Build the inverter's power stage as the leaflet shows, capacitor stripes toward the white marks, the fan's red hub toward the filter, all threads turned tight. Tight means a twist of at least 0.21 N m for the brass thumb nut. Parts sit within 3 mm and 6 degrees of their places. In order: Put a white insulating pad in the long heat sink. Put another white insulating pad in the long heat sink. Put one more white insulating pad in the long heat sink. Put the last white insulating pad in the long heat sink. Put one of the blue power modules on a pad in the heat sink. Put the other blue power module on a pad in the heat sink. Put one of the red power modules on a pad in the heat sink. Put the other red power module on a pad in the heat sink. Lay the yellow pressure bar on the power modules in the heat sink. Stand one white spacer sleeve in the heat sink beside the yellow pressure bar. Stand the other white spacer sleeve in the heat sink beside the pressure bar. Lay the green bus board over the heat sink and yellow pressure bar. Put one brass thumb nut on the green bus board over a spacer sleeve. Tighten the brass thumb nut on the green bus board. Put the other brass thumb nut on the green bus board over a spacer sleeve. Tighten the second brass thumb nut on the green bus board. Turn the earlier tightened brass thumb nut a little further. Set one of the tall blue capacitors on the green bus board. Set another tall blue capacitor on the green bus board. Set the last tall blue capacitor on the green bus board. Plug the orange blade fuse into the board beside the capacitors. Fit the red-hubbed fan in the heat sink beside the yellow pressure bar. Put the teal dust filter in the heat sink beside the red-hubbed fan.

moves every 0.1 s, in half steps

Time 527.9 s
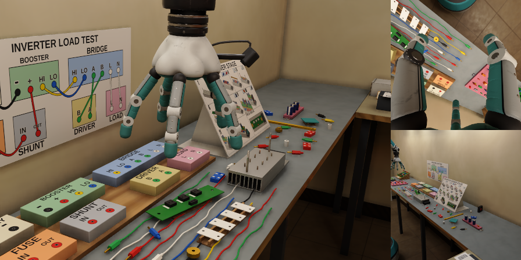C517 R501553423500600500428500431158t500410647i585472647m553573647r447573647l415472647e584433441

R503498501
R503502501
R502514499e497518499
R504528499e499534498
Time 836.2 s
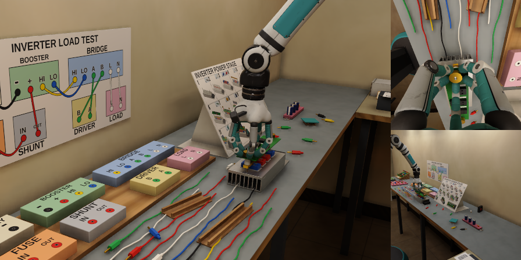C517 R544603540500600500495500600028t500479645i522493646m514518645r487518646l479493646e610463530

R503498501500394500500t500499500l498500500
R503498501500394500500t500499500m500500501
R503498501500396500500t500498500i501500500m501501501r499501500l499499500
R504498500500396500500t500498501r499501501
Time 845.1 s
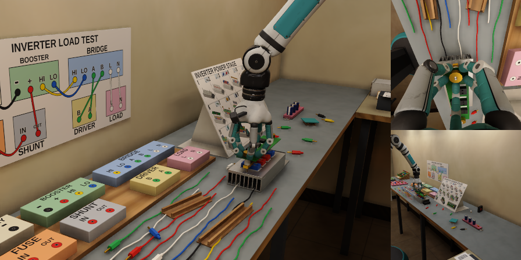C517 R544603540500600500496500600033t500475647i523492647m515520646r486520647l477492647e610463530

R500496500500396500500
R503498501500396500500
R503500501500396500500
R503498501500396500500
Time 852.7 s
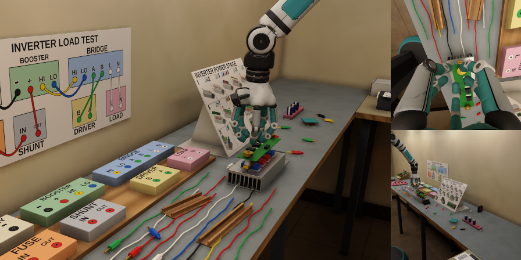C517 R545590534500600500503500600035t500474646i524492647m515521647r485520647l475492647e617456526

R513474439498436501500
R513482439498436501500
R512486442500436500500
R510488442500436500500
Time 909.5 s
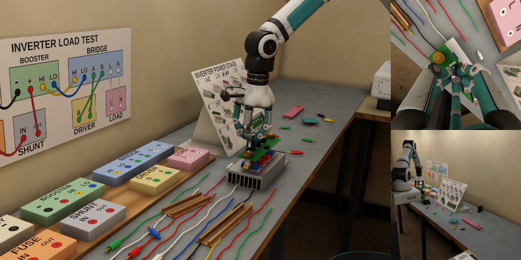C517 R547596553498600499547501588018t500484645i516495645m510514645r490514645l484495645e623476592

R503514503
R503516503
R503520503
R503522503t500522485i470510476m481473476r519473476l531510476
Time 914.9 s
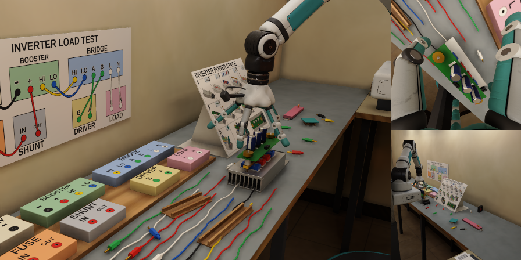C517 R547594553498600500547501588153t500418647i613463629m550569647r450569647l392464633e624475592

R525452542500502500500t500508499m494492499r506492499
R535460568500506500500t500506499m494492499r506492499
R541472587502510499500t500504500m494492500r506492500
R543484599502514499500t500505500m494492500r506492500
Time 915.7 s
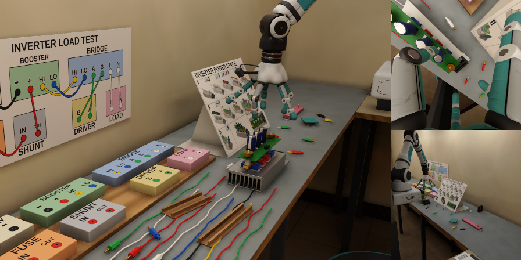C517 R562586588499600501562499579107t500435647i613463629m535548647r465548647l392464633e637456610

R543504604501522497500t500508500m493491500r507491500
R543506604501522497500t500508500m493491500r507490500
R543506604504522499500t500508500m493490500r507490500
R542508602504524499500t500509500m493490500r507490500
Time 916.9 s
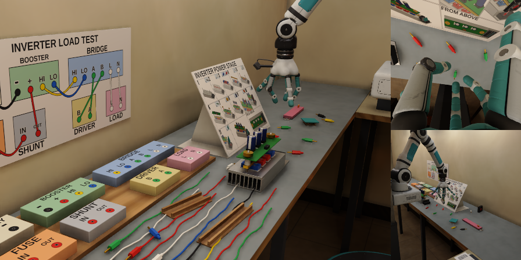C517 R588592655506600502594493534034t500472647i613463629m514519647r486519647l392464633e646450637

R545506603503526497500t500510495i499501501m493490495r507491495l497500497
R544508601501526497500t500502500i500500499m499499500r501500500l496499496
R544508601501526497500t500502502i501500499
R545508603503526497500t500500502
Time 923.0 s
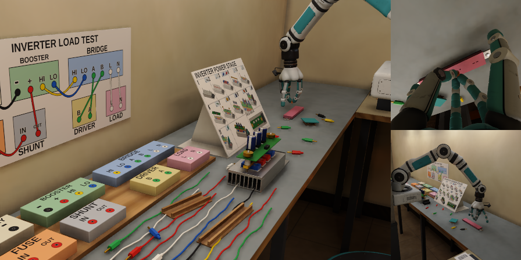C517 R617614748515599496595484472003t500492646i592470644m506508646r494508646l410471645e648482690

R463474401500466500500
R471476400498464501500
R479478403500462500500
R482480406500464500500
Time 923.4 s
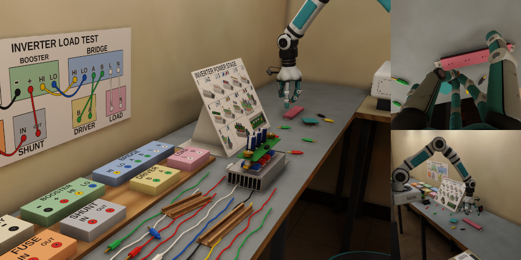C517 R611609727516599501599484499003t500492646i590470645m506508646r494508646l410471645e644470678

R483482408498464501500
R485484412498464501500
R488484415500464500500
R491484416500464500500
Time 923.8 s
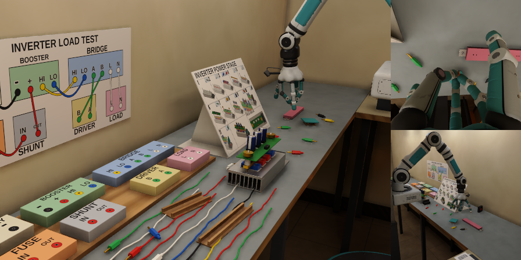C517 R608606710515599505596484522003t500492646i590470645m506508646r494508646l410471645e643462666

R491484417500464500500
R490486420500464500500
R491486422500462500500
R491486422498464501500
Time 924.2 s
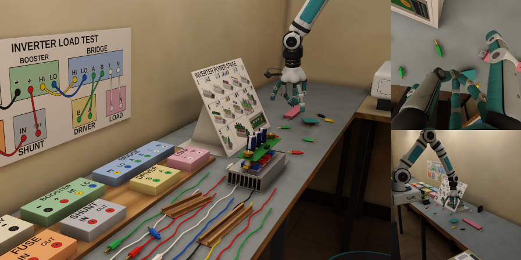C517 R605603690513599510584484551003t500492646i590470645m506508646r494508646l410471645e644456655

R493488421497464499500
R492488424500464500500
R492488424500464500500i499501500m494492495r505493496l501500500
R492488424498464501500
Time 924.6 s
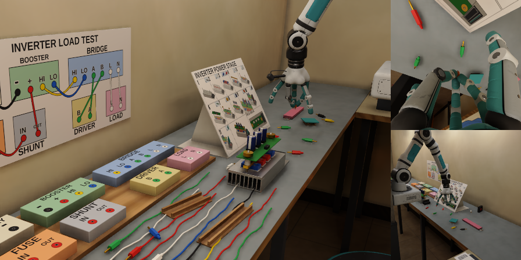C517 R603600673510599514567483572003t500492646i589471645m506508646r494508646l411471645e645452645

R490488426498464501500
R491488428498464501500
R492490426500462500500
R490490426500462500500
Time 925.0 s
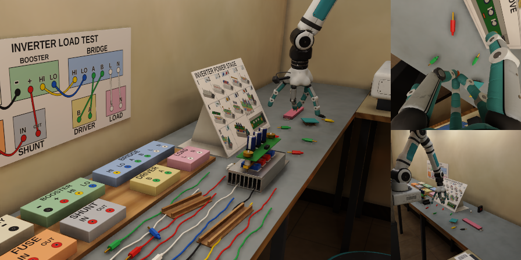C517 R601598657506599516544483588003t500492646i589471645m506508647r494508647l412471645e647449636

R489488427498464501500
R490488426498464501500
R490490426498464501500
R489490427498464501500
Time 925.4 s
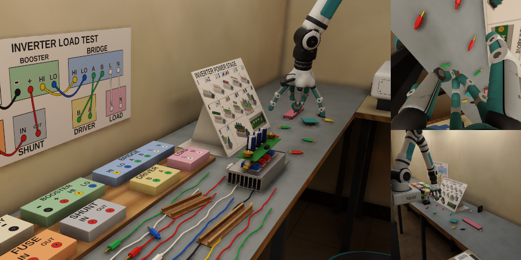C517 R598597643502599517522483596003t500492646i589471645m506508647r494508647l412471645e649447628

R485490429498464501500
R484490427500464500500
R483490425500464500500
R483490425498464501500
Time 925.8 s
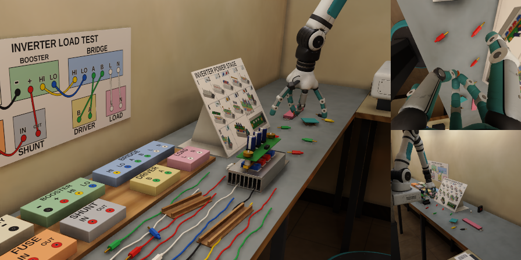C517 R594594624497599517492483598003t500492646i589471645m506508647r494508647l412471645e650446621

R482490426498464501500
R479490424498462501500
R478492423498462501500
R476492421498464501500
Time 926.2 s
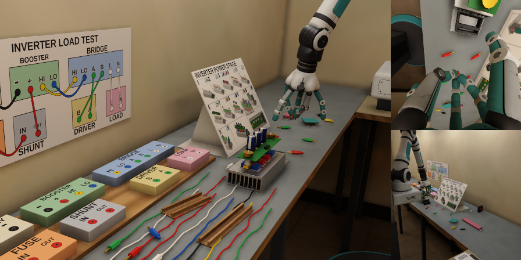C517 R589593607492599515465483592003t500492646i589471645m506508647r494508647l412471645e650447615

R474492422498464501500
R473492420500464500500
R470494417500464500500
R466494414498462501500
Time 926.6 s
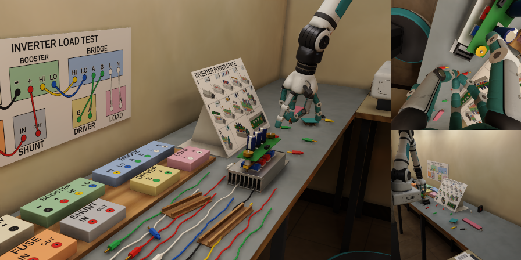C517 R583592592489599513444483581003t500492646i589471645m506508647r494508647l412471645e648449608

R462496414498462501500
R459498411498464501500
R452500409498466501500
R449504413498466501500
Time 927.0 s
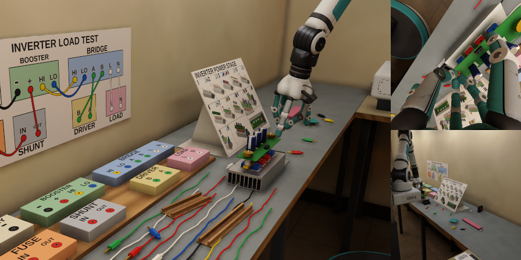C517 R572592569486599508422484560003t500492646i589471645m506508647r494508647l412471645e643454600

R445514425498468501500
R445522442498474501500
R457528467498482501500
R473528491498490501500
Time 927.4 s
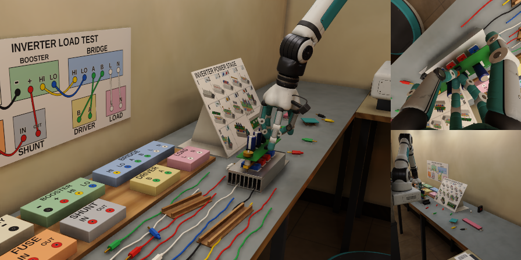C517 R562597558485599505413484546003t500492646i589471645m506508647r494508647l412471645e635463593

R488516503500494500500
hold
hold
hold
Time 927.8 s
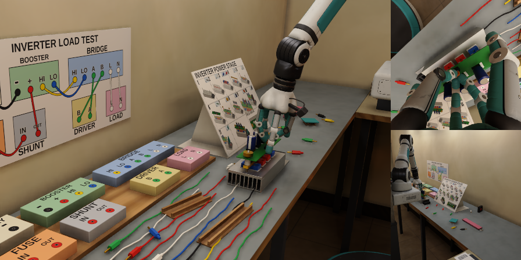C517 R560599559485599505412484544003t500492646i589471645m506508647r494508647l412471645e633465593

hold
hold
R503498503
Rt500509495m494491494r505493495
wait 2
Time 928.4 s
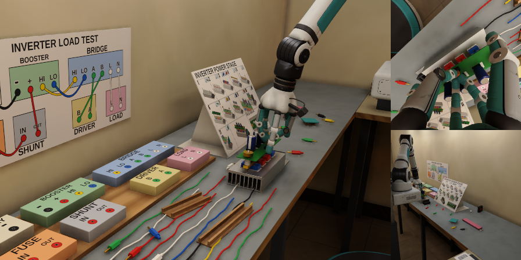C517 R561599559485599505412484544003t500492646i589471645m506508646r494508646l412471645e633465593

R501498502502506499500
R498498505506510498500
R499500503
R501502502
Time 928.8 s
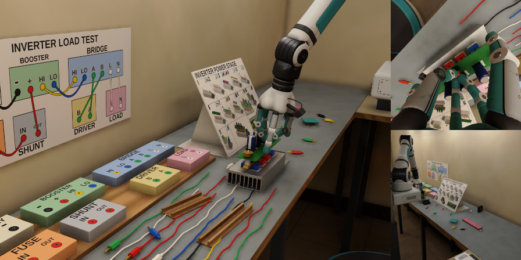C517 R560599559486599508414484548003t500491646i589471645m506508646r494508646l412471645e632466592

R503502501
R503504503500500500500
hold
R501504502
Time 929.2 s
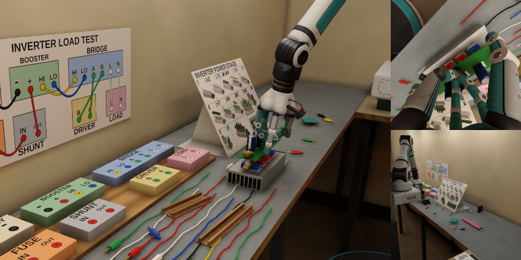C517 R560599559486599508414484548003t500491646i589471645m507507646r494508646l412471645e632466592

Rt500511494m493493494r504494496
hold
Rt500510494r506493495
hold
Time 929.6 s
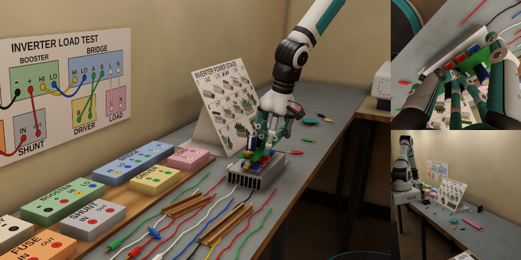C517 R560600559486599508414484548002t500492646i589471645m506507646r494508646l412471645e632467592

Rt500512492i501499500m493491493r507491493l498500500
Rt500520486i503499499m488485487r511485488l497499499
Rt500524482i501500499m486481484r514482484l498500500
R503502501l501500500
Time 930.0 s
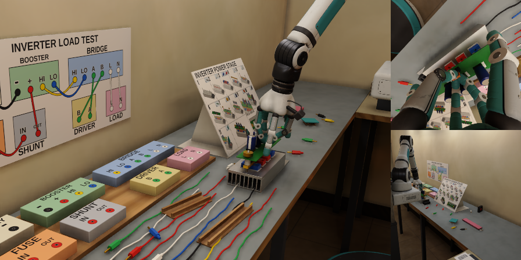C517 R560600559486599508414484548001t500493646i591470644m506507646r494507646l409470644e632467592

R503504503i499500500m486482484r513482484
R503506503i499500501
R503508503
R503510503
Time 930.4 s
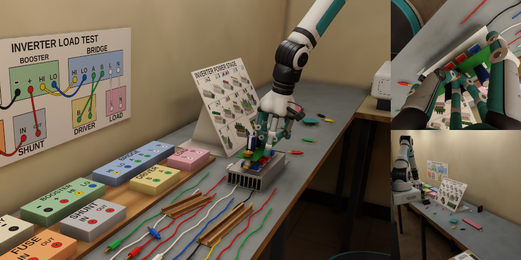C517 R560601559486599508414484548001t500493645i590471645m506507646r495507645l411471645e631467591

R503510503
hold
hold
R501510504
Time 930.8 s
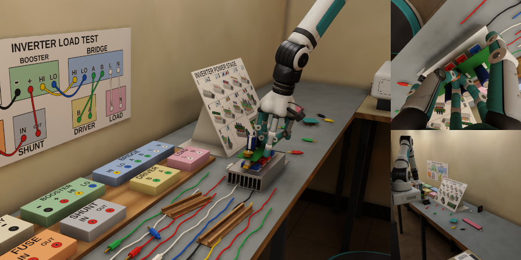C517 R560601559486599508414484548000t500493645i589471645m506507645r495507645l411471644e631467591

R500514504
R500516506
R502518506
hold
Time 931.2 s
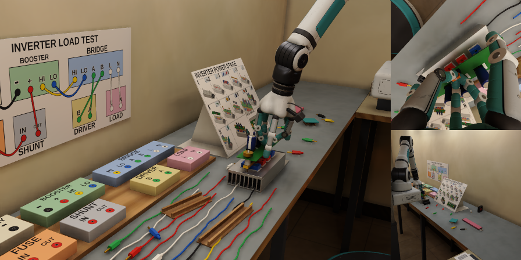C517 R560602559486599508414484548000t500493645i589471645m506507645r495507645l411471644e631468591

R502516506
hold
hold
R501506504t500513492m493490493r507490493
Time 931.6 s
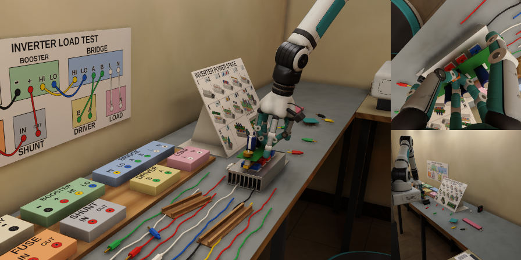C517 R560602559486599508414484548000t500493645i589471645m505507645r495507645l411471644e631468591

R503498501500500500500t500499500m500499500r500499500
R503498501m500501500r500501500
Rr500500499
Rt500500499m500500499r500500499
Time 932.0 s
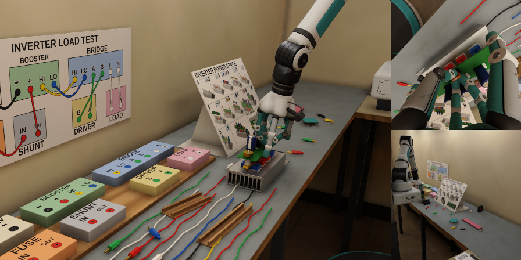C517 R560601559486599508414484548005t500491646i589471645m507508646r493509646l411471644e631467591

Rt500499499i502500499m500501499r500500499l498500499
Rt500497499m501502499r499501499
Rt500497500m501503500
Rm501503500r500501500
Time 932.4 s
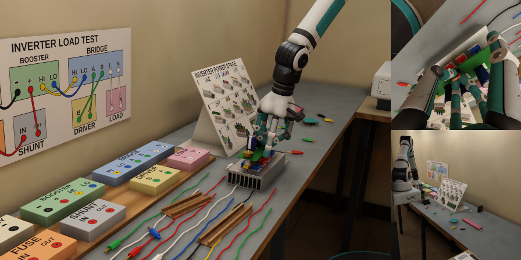C517 R560602559486599508414484548008t500488645i591471644m508510645r492510645l409471644e631467591

R503492501
R503486501t500501500
R503482501t500501500
R503482501
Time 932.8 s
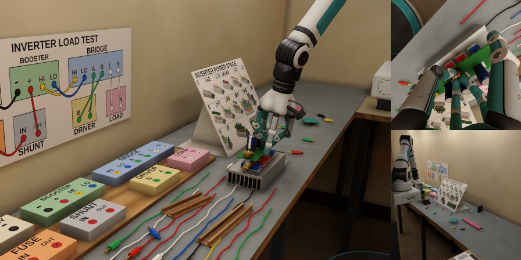C517 R560600559486599508414484548010t500488645i591471644m509511645r492511645l409471644e632466592

R503482501
R503482501m499500500
hold
Rt500498501i510496494m500500501r499501501l491497495
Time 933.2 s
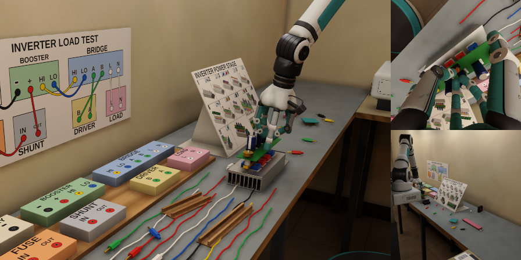C517 R560596559486599508414484548010t500489645i591471644m508512645r493510645l409471644e633465593

Rt500497501i515495491l488496493
Ri515495490r499501501l485495490
Rt500500501i513495489r500500501l485495489
R504498500497498499500t500503500m498497500r502497500
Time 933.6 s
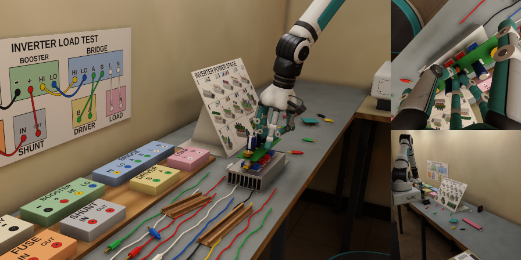C517 R560597559486599508414484548013t500486646i608465634m509512646r492512647l392465633e633465593

R506498498496496495500t500508496i504499497m496494496r505494496l496499497
R506498498497496493500t500501500i502500498m500499500r501499500l499500499
R506498498498498494500t500500501m499499501r501500501
R504500499497498497500t500510494i498501502m493492495r507492494l501500501
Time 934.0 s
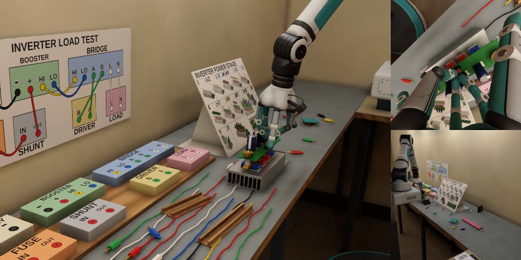C517 R561597559489599506412488546006t500490645i612464630m508509646r493509646l388464630e633465593

R504502499t500499501i502499498m499501500r501500500l499500499
R503504501500500500500t500497502m499501501r500501501
R501504502
R501504502i503499497l498499498
